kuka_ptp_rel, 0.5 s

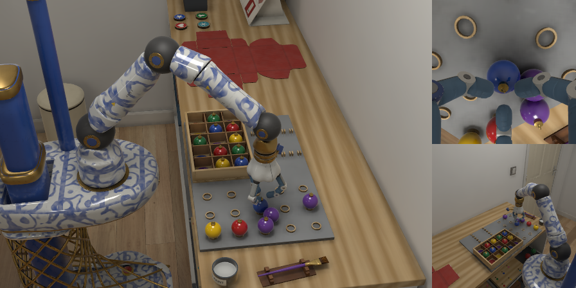R joints 9 33 -19 91 12 57 37, 520 -192 75, 0 0 -100, 36 -93 0, 25, tips 0 -21 133, 18 10 133, -18 10 133. Torso joints 499. Base. Camera 254 -1313 1191, 9 77 -63, 99 -12 0

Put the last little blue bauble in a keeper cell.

PTP_REL {A1 -1.08, A2 1.28, A3 -1.44, A4 0.71, A5 1.59, A6 -1.55, A7 -1.13}
GRIP(7.6)
SET_thumb({thumb_x 0.0, thumb_y 6.2, thumb_z 0.1})
SET_index({index_x -6.8, index_y -3.9, index_z 0.1})
SET_middle({middle_x 6.9, middle_y -4.0, middle_z 0.1})
